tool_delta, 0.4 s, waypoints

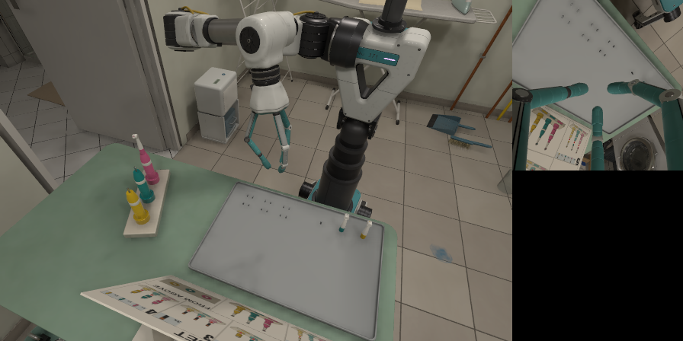R 55 487 491, 15 96 -24, 98 -18 -12, 30, tips 0 -21 200, 19 11 199, -19 11 200. Base. Camera 704, 1 72 69, 100 -1 0

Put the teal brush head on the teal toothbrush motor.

R491641578513516553501t500500500i500500500m500500500 B500500500
